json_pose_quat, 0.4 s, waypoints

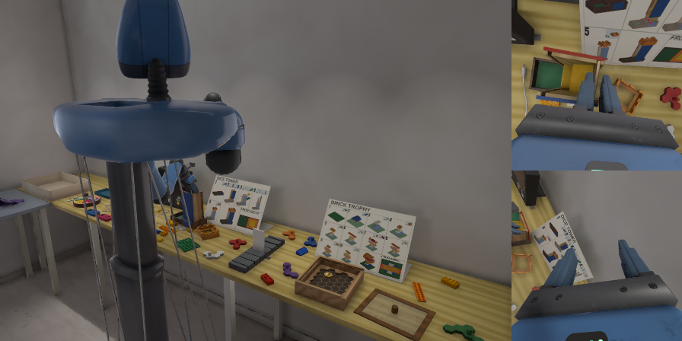R 704 257 635, 74 32 -59, 67 -27 69, 70. L 675 457 228, 52 -9 -85, -18 -98 0, 15. Base. Camera -778 -876 881, 82 51 -26, 53 -85 -1
{"right": {"position": [0.704, 0.257, 0.635], "rotation": [0.138, 0.672, 0.588, 0.428], "gripper": 0.070}, "left": {"position": [0.675, 0.457, 0.228], "rotation": [0.023, 0.957, -0.086, 0.276], "gripper": 0.015}, "base": [0.000, 0.000, 0.000]}

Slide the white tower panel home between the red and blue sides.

{"left": {"position": [0.667, 0.407, 0.260], "rotation": [0.047, 0.947, -0.164, 0.271], "gripper": 0.034}}
